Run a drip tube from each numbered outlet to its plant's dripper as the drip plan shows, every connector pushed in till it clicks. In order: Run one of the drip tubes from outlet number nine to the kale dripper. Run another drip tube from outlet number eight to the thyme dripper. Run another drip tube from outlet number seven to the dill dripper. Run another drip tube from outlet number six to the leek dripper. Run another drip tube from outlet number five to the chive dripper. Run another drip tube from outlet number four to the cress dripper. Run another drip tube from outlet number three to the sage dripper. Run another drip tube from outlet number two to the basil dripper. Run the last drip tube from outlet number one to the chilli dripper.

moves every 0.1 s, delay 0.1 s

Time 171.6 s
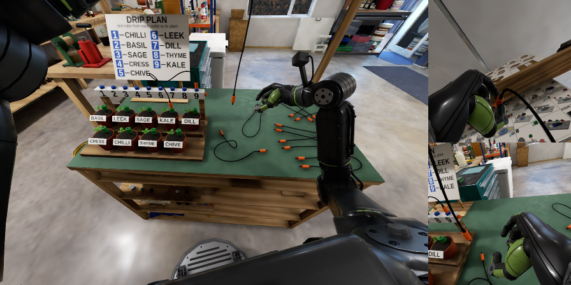C548 R536573360429568518523499597019t517523606i517571608m506544574r490540566l479539560e590604293 L507456381531500595500600500002t518467607i519444608m506455563r489457556l478458550e438511289

R469495506504500506500
R481496503
R494498500501500501500
hold
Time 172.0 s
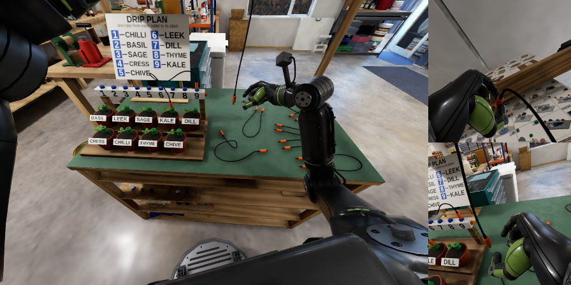C548 R526572363425563520523496597019t517523606i517571608m506544574r490540566l479539560e583606295 L507456381531500595500600500002t518467607i519444608m506455563r489457556l478458550e439511289

R500499498
hold
hold
Lt501495497i501506497
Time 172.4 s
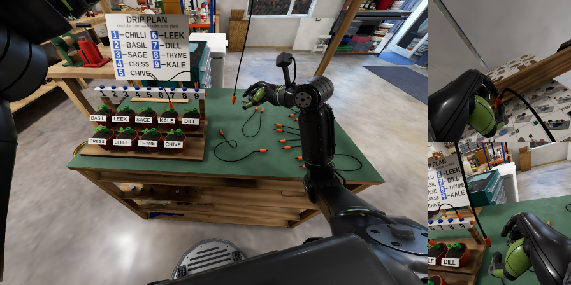C548 R526572363425563520523496597019t517523606i517571608m506544574r490540566l479539560e583606295 L507456381531500595500600500002t518467607i519444608m506455563r489457556l478458550e438511289

hold
R499498498
hold
hold
